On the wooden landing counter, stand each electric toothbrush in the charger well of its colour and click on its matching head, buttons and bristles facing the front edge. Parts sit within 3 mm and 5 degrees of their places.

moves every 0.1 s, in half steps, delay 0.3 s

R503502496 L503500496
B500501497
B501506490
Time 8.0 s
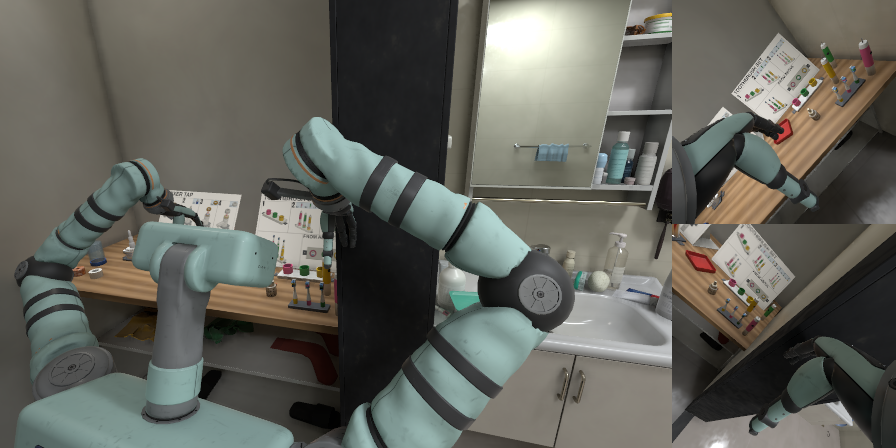C518 R497553382500600500535500594080t513490603i518589604m503590605e549545330 L403570443500600500465500406081t513510603i518411604m503410605e340574409

R500500498 L500500498 B503512480
B505517470
B506523461
B507528452
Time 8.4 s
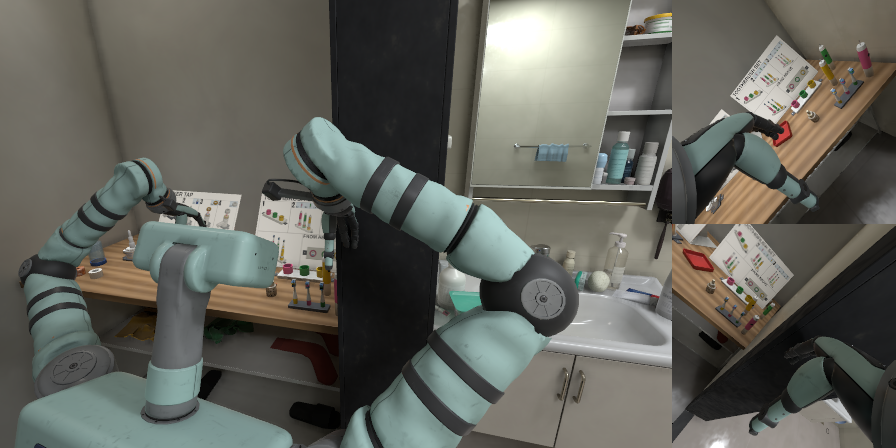C518 R498553380500600500539500592080t513490603i518589604m503590605e547545328 L407569446500600500461500408081t513510603i518411604m503410605e341574414

B508532445
B510536438
B511539432
B512541428
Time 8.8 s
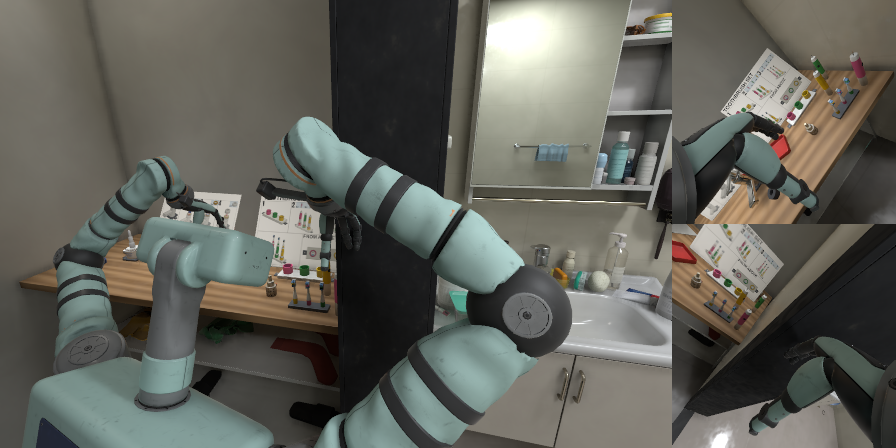C518 R498553378500600500553500585080t513490603i518589604m503590605e539545319 L418570456500600500447500415081t513510603i518411604m503410605e348574433

B513543424
B513544422
B513544423
B513544423
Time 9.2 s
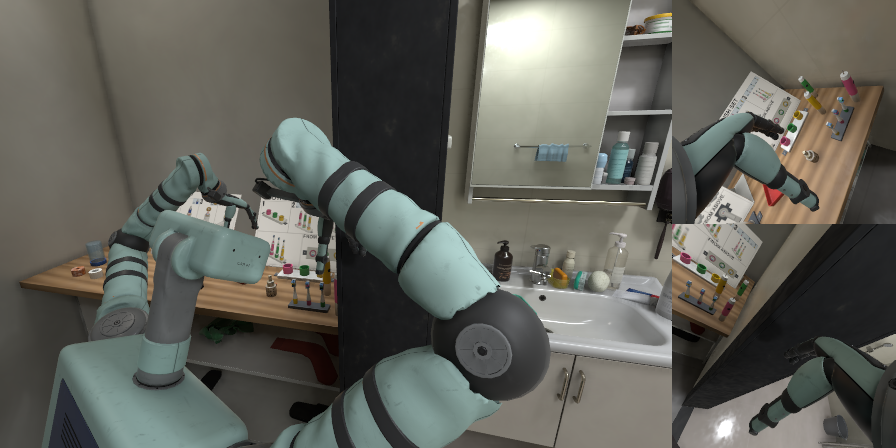C518 R498553373500600500571500570080t513490603i518589604m503590605e524545307 L438570468500600500429500430081t513510603i518411604m503410605e363574460

B512543425
B512541429
B511539433
B509535439
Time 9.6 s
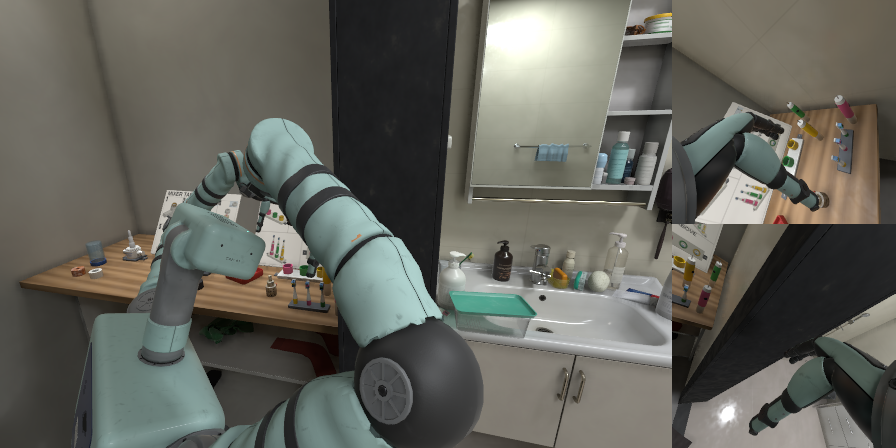C518 R496553370500600500584500554080t513490603i518589604m503590605e506545298 L458570475500600500416499446081t513510603i518411604m503410605e386574485

B508531446
B507527454
B506522463
B504516472
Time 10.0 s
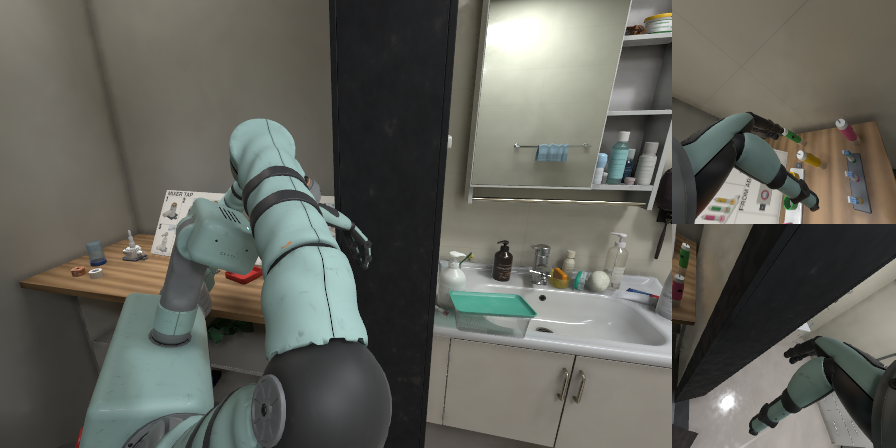C518 R494553366500600500593500537080t513490603i518589604m503590605e490545294 L476570477500600500407500463081t513510603i518411604m503410605e408574501

B503510482
B501505492
hold
hold
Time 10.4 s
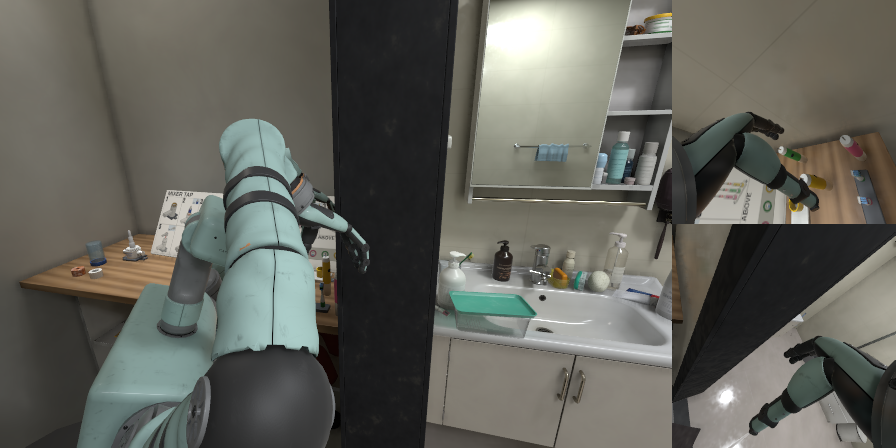C518 R494553365500600500596500528080t513490603i518589604m503590605e483545293 L486570477500600500404500472081t513510603i518411604m503410605e420574506

hold
hold
hold
hold
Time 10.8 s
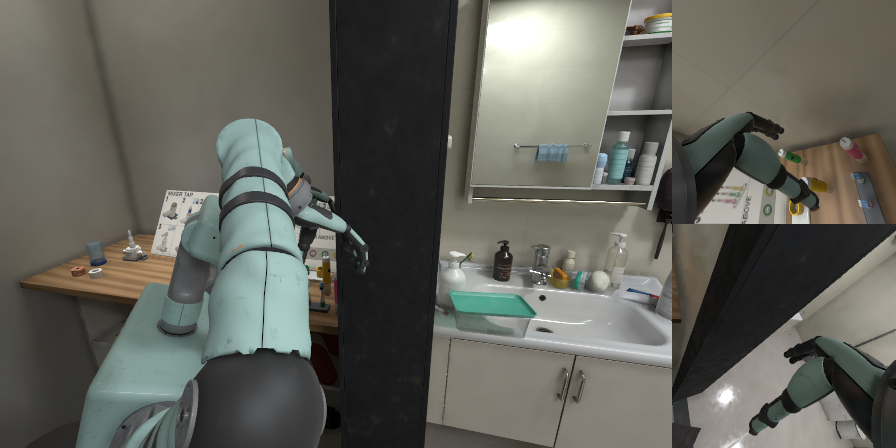C518 R493553365500600500596500528080t513490603i518589604m503590605e483545293 L486570476500600500404500472081t513510603i518411604m503410605e420574507

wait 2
R496496497 L498502500
R496490497e494488497 Le494494501
R496486499e490482497
R494484499e491480495 L498500498e490486501
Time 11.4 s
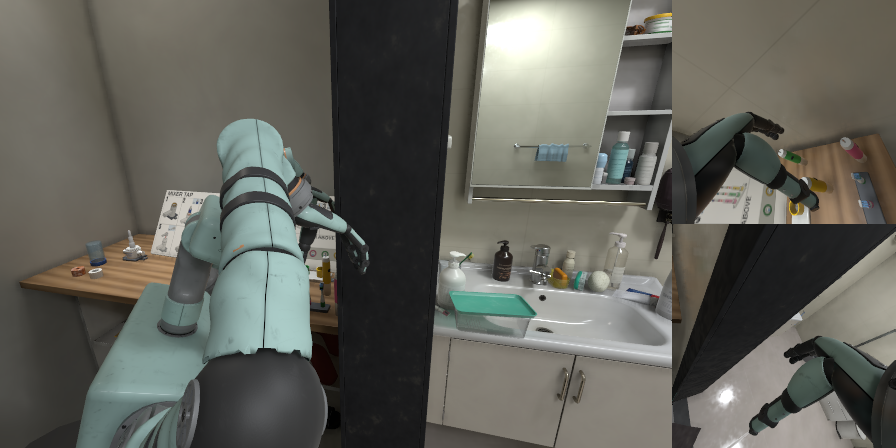C518 R493553365500600500596500528080t513490603i518589604m503590605e482545293 L486570477500600500404500472081t513510603i518411604m503410605e420574507

R496484497e493480495 Le488486500
R498480498e493476495 Le486482502
R498478500500500498500e490474497 Le484482502
R498474500e488470496 Le480478501
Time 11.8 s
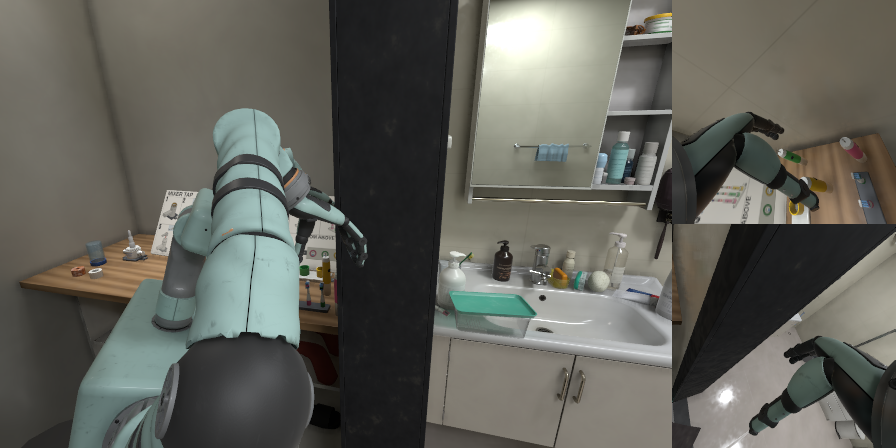C518 R493549364500600500596500528080t513490603i518589604m503590605e480540292 L486570477500600500404500472081t513510603i518411604m503410605e417571507

R498472498e491466495 Le480476501
R496468497e489462494 Le478472501
R496466497e488462496 L498502498e478470501
R498466500e488460496 Le478470499
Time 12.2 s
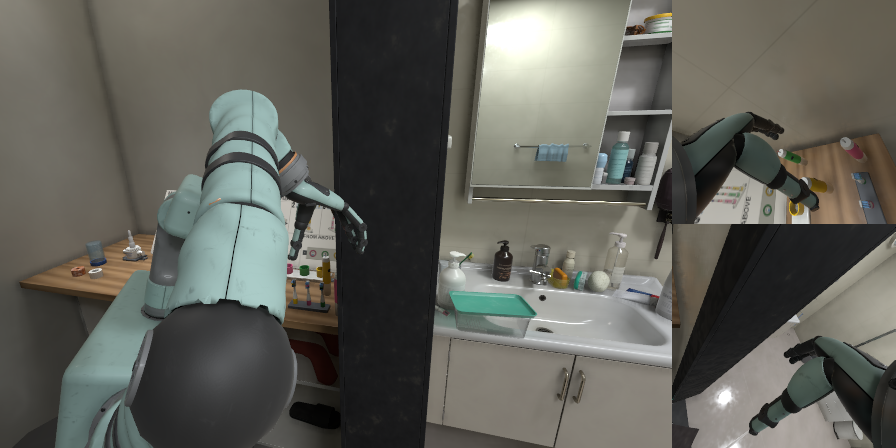C518 R493543364501600500596499528080t513490603i518589604m503590605e478533291 L486570477500600500404500472081t513510603i518411604m503410605e413566507

R500464500e486456496 Le478468499
R498462498e486456496 Le480466499
R498460498e486456496 Le482466499
R498460500e486456498 Le482468499
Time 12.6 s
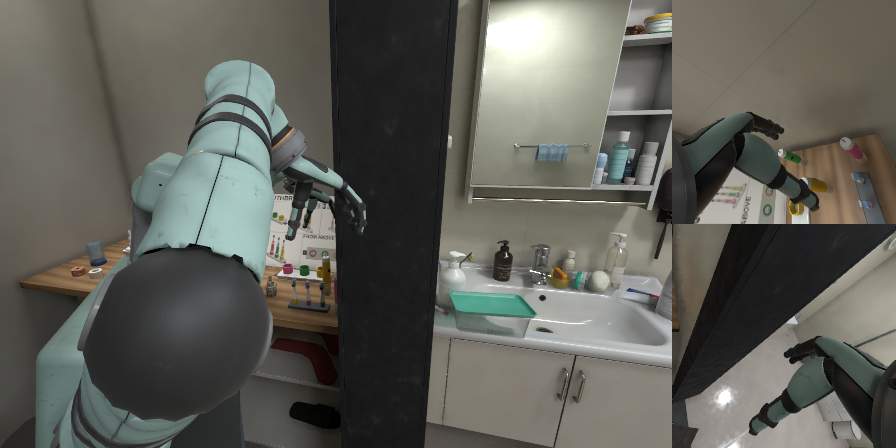C518 R492535364500600500596500528080t513490603i518589604m503590605e474524290 L486570477500600500404500472081t513510603i518411604m503410605e408559507

R498458500e486456498 Le484470500
R498458498e488456498 Le486470500
R498456498e488454498 Le486468498
R500456498e488454498 Le488468498
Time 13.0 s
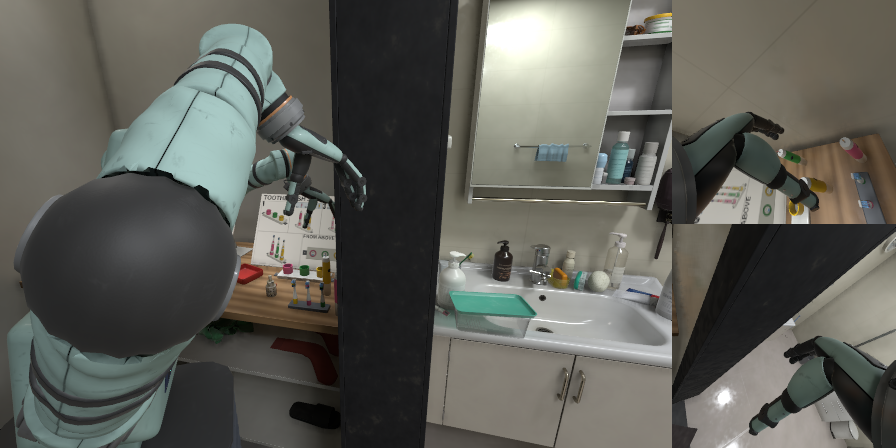C518 R492526364501600500596500528080t513490603i518589604m503590605e471514290 L486570476500600500404499472081t513510603i518411604m503410605e404552507

R500458500e488454498 Le490470499
R498458500e488454500 Le490470499
R498462500e488458498 Le492472499
R498462498e490460499 Le494474499
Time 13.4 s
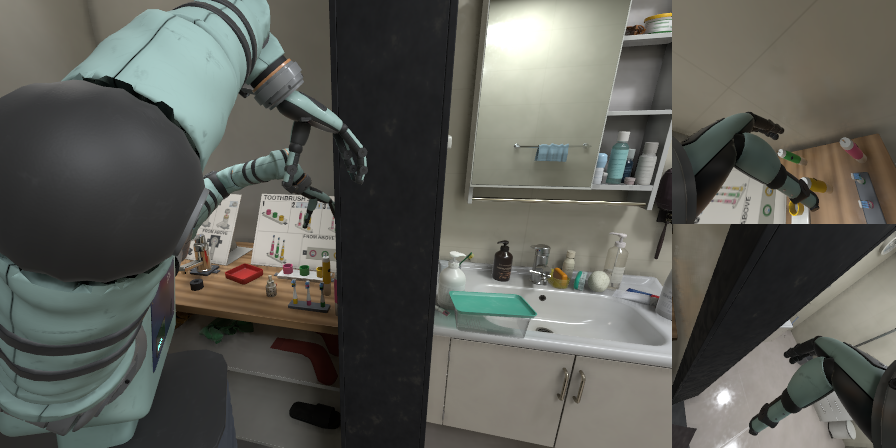C518 R493514364501600500596500528080t513490603i518589604m503590605e468503290 L486570476500600500404500472081t513510603i518411604m503410605e401544507

R498462498e492460499 Le494474499
R498462498e490458499 Le494474499
R498462498e490458499 Le494476499
R498462500e492458499 L496498499e494476499
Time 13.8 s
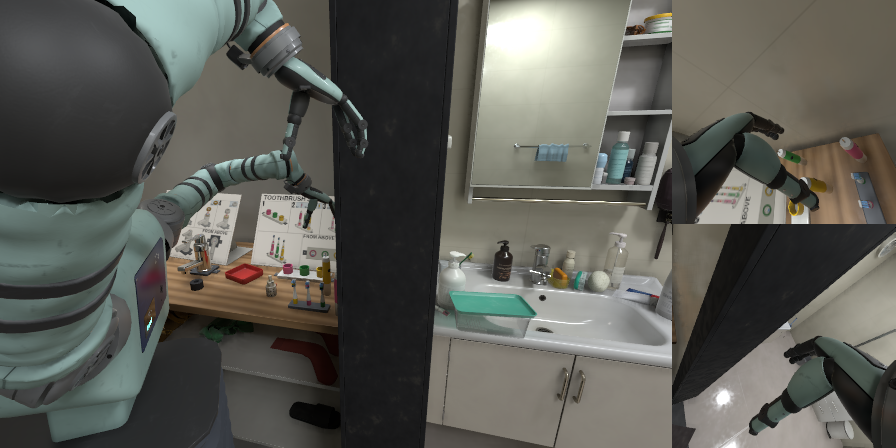C518 R493507365501600500596500528080t513490603i518589604m503590605e466494290 L486570477499600500404499472081t513510603i518411604m503410605e400538506

R498464500e492458499 Le496476499
R500466498e494460499 Le496476499
R500468498e494462497 Le498478498
R498472500e496464497 Le498480498
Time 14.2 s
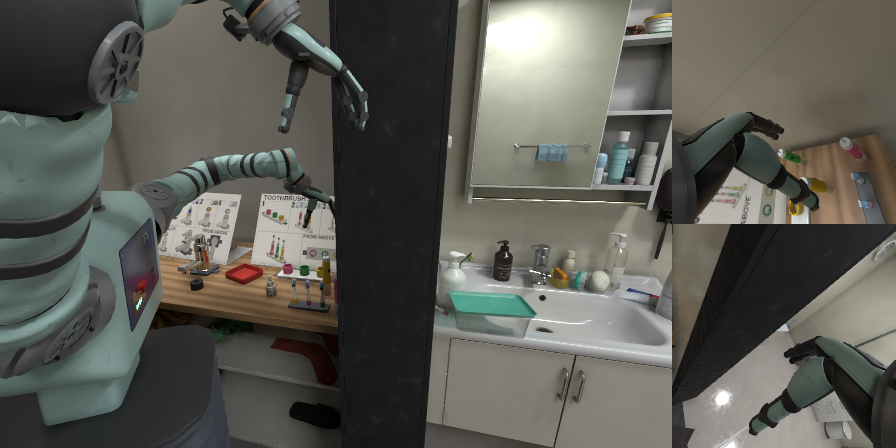C518 R493498365501600500596500528080t513490603i518589604m503590605e464484289 L486570477499600500404499472081t513510603i518411604m503410605e398533506

R498474500e496468499 Le498482498
R498476498e496474499 L498498498e498486500
R498478498e496478499 Le500488500
R498480498e496480501 Le498490500
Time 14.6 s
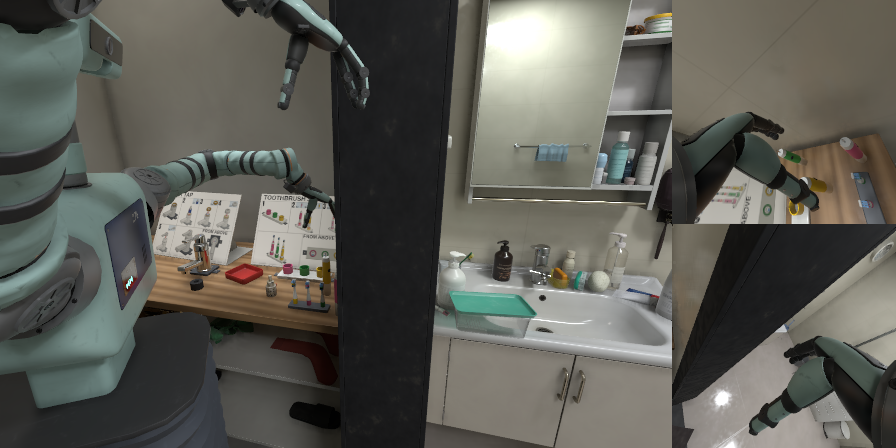C518 R493491365501600500596499528080t513490603i518589604m503590605e463476289 L486570477499600500404499472081t513510603i518411604m503410605e398528506

R498484500500500502500e498484502 Le498490500
R498488500e500486502 Le500492500
R498490498e498490500
R498492498e498494498
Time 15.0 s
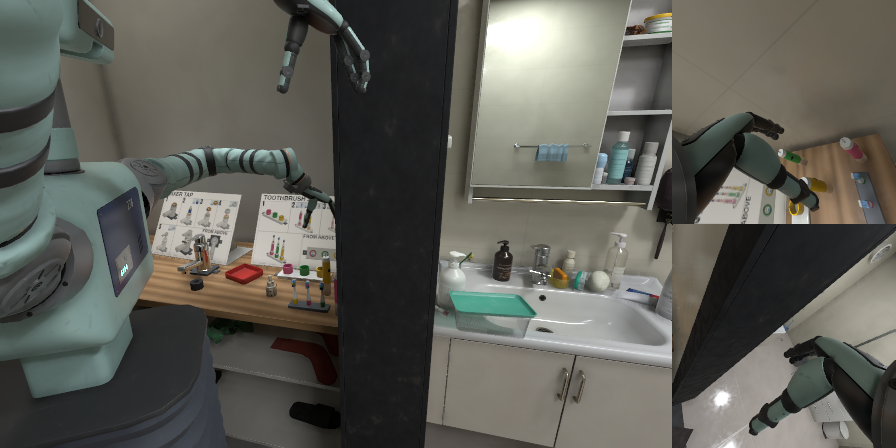C518 R493487365500600500596500528080t513490603i518589604m503590605e462472289 L486570476500600500404500472081t513510603i518411604m503410605e398526506

hold
hold
hold
hold
